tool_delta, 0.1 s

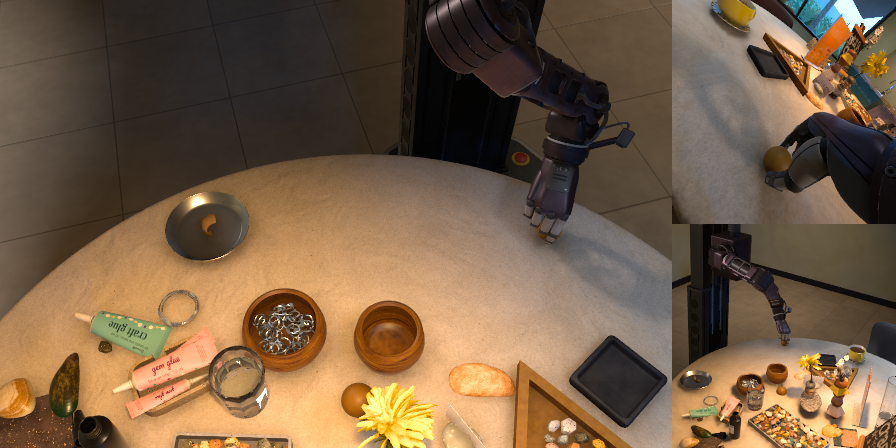R 295 878 597, 0 100 0, -33 0 -94, 20, tips 13 17 105, 13 62 106, 6 37 62, -8 34 55, -18 33 50. Camera 904, -4 82 57, 100 4 0

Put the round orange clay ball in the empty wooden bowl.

R499502492500500500484t501509498i501492498m500500498r500500497l500500498
